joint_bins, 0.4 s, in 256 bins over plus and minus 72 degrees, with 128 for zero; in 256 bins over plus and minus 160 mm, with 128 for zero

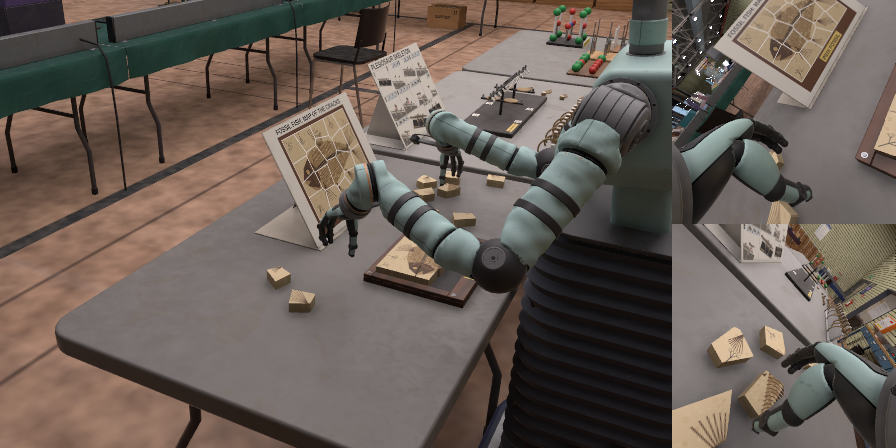R joints 33 0 5 84 18 -145 145, 489 -296 53, -1 1 -100, -11 -99 -1, 70, tips 13 -2 104, 18 81 105, 3 81 105. L joints 23 41 -8 100 68 -83 24, 521 303 103, 0 0 -100, -94 34 -1, 56, tips 13 -5 105, 18 -73 105, 3 -74 106. Torso joints 253. Base. Camera -55 1443 771, 41 -80 -44, -88 -47 2

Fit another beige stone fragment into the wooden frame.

128 128 128 126 127 129 129 222 128 128 128 128 128 128 128 128 128 128 128 128 128 128 128 128 176 128 128 128 128 128 128 128 128 128 128 128 128 128
